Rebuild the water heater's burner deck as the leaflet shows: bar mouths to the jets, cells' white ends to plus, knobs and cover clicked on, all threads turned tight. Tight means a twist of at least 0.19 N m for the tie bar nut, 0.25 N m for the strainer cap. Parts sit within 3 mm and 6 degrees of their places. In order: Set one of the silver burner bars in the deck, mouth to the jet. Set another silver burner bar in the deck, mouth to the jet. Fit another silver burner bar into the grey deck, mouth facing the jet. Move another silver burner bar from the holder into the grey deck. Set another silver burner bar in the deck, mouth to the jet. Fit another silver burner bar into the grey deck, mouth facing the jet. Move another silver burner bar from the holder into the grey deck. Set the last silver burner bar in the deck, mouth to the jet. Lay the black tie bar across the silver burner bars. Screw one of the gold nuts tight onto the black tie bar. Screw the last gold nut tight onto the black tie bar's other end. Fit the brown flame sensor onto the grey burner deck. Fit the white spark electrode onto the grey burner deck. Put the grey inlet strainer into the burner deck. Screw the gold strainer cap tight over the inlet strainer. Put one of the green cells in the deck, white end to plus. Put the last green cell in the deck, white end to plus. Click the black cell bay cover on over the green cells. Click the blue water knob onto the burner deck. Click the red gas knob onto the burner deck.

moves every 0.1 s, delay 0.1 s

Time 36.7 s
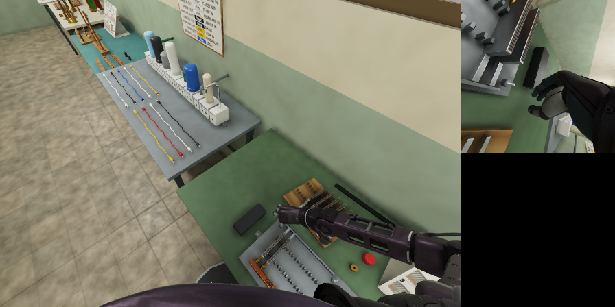C554 R554677311510581557401511502016t513525604i520553605m505553605r491534555l482532550e603593250

R539494536494538511500
R545494534492539510500
R550494529490538509500
R552495523488537510500
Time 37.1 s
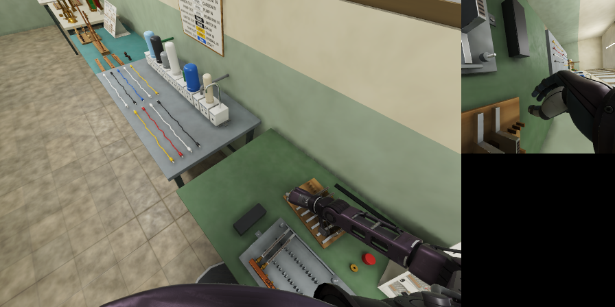C554 R570674324522588542413499549016t513525604i520553605m505553605r491534555l482532550e601597246

R548497515488533510500
R542498509489529510500
R533499503490523510500
R524500500492517510500
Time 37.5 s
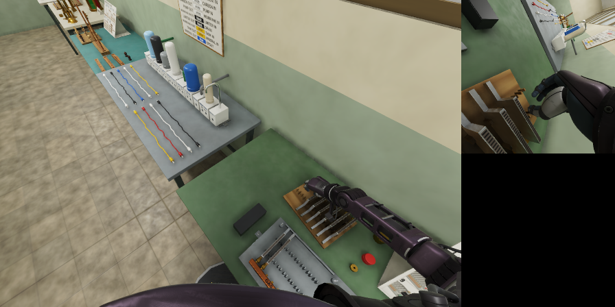C554 R588673328522596518440499580016t513525604i520553605m505553605r491534555l482532550e601597247

R514502499495510507500
R507504499497505504500
hold
R500501499500501500500
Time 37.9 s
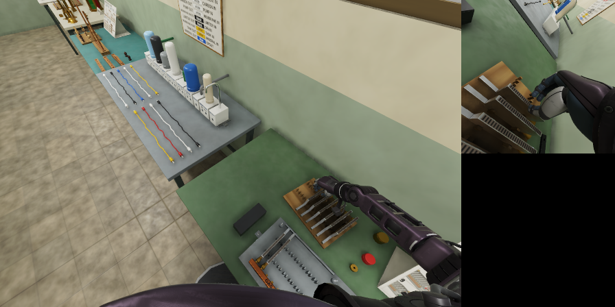C554 R593675328515598509451500587016t513525604i520553605m505553605r491534555l482532550e601596249

hold
hold
hold
R498503500
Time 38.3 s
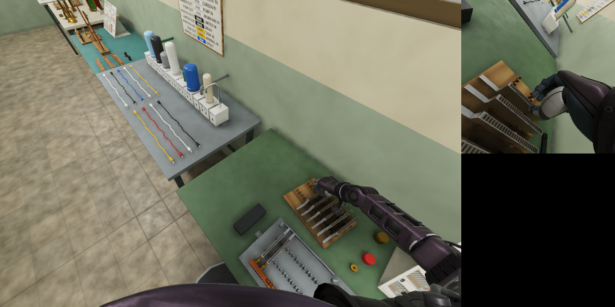C554 R593675328515598509452499588016t513525604i520553605m505553605r491534555l482532550e601596248

R498507501499500500500
R498512501
R499513501
R498511500
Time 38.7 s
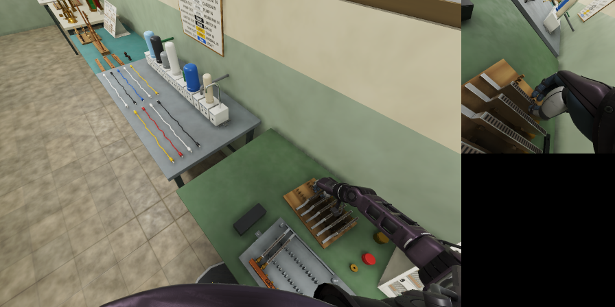C554 R593679328515599508452500587016t513525604i520553605m505553605r491534555l482532550e599598250

R499507500
hold
R499501500
hold
